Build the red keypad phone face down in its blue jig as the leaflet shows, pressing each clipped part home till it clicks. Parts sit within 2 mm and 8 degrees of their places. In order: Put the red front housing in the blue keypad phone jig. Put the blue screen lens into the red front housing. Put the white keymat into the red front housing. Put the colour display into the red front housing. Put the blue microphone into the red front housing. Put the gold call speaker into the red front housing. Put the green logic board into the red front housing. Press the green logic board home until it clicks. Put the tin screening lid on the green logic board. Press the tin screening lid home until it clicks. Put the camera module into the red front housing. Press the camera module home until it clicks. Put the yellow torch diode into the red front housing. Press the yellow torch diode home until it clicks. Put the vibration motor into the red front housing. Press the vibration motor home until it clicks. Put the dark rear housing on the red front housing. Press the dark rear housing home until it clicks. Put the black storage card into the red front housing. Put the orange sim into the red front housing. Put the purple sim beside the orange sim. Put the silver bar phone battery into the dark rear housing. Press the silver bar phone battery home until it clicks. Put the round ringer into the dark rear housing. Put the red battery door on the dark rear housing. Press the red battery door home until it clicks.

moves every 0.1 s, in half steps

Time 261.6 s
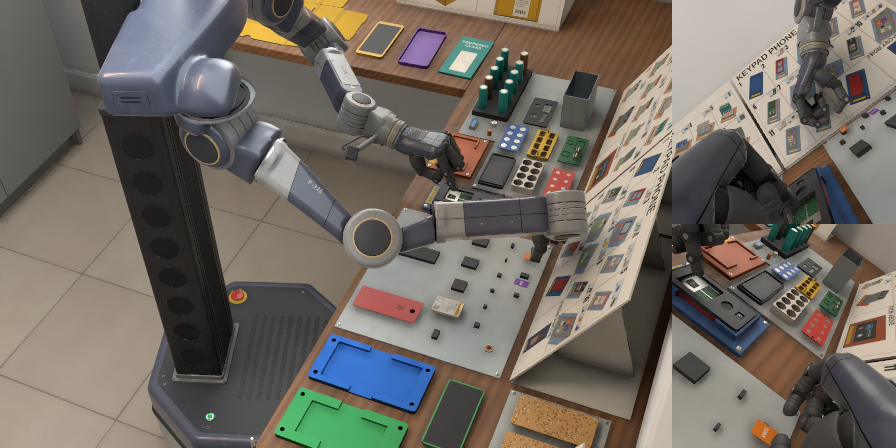C543 R569801542487599505529499596007t518531606i518564608m506543574r490540566l479539560e496755507 L535797586553579469432562539000t521456581i518452625m506456574r490460566l478462559e472781689

L486458545508502512500
L479456564511502520500
L479454575514502523500e528406569
L477454575514502523500e523390568
L478456571514502523500
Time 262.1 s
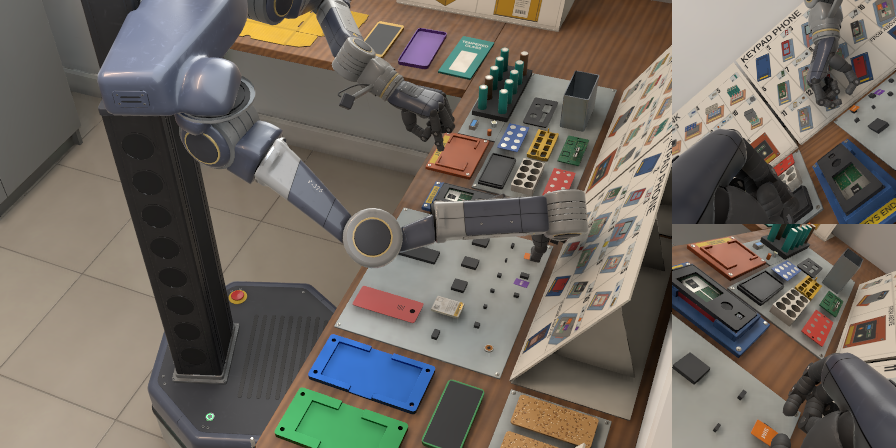C543 R569801542487599505529499596007t518531606i518564608m506543574r490540566l479539560e496755507 L529786605537590477423544546000t521456581i518452625m506456574r490460566l478462559e477760705

L479460564513502521500
L483468550510502516500
L489478535506500513500
L494488519
hold
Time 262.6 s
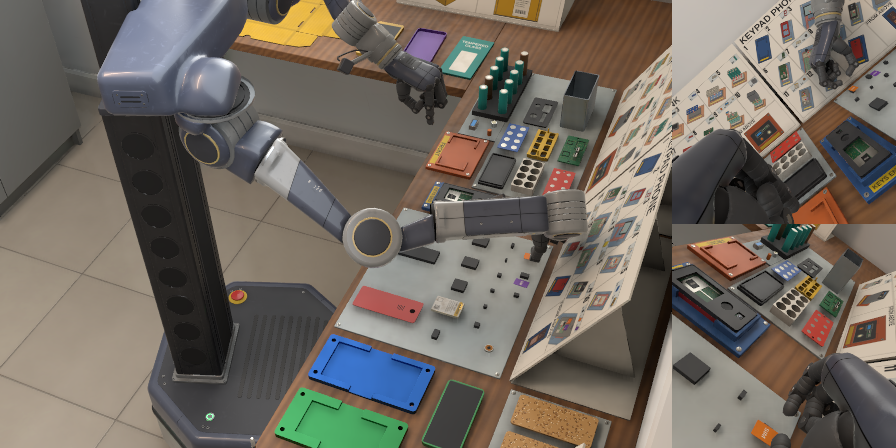C543 R569801542487599505529499596007t518531606i518564608m506543574r490540566l479539560e496755507 L526780615527595483419532549000t521456581i518452625m506456574r490460566l478462559e475739714

hold
hold
L502508487498500494500
L507518470494502489500
L514528453490502484500
L518536441487502481500e502602455
